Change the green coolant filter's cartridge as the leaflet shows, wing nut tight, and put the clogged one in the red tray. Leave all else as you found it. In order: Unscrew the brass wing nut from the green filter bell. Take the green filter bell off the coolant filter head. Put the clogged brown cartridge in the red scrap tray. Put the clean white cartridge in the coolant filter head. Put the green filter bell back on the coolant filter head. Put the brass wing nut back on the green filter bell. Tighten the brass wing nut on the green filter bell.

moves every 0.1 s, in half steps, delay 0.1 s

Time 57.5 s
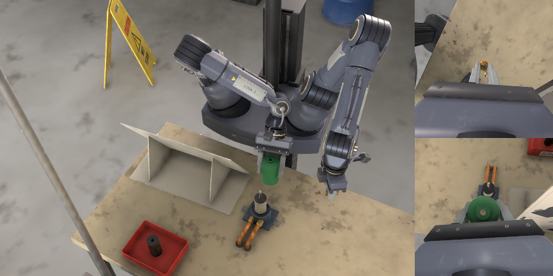C548 R524807484483585451406500533058e471714531 L569807462500600500509500400015e594700519

R460472443498514501500
R466492453498508499500
R478500469
R487502486
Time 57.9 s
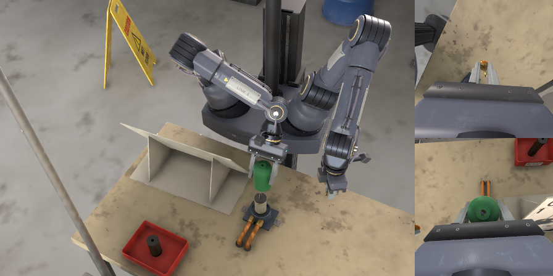C548 R516799472476585453411500545058e468715532 L569807462500600500509500400015e594701519

hold
hold
hold
hold
hold
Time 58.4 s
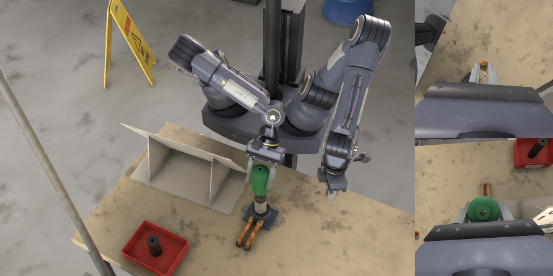C548 R515800469476585453411500546058e467715531 L569807462500600500509500400015e594701519

R499514502
R499532502
R499552502
R499560504
